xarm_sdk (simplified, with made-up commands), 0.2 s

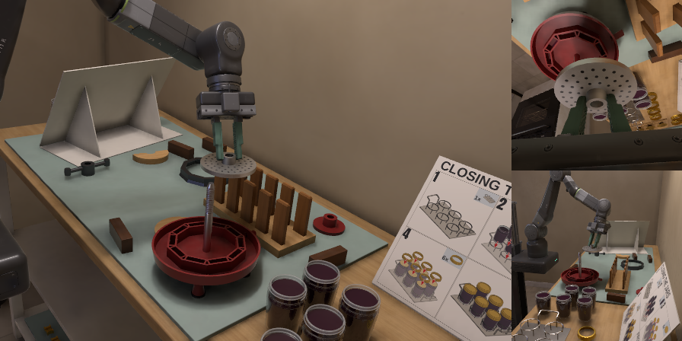R 522 -258 242, -19 -46 -87, 92 -39 1, 27. Base. Camera -44 -929 600, 63 66 -40, 75 -66 10
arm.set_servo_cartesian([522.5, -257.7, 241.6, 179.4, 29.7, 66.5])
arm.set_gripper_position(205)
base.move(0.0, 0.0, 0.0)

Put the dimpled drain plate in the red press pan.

arm.set_servo_cartesian([499.7, -268.8, 245.8, 179.7, 30.0, 66.3])
arm.set_gripper_position(128)
base.move(-0.2, 0.0, 0.0)
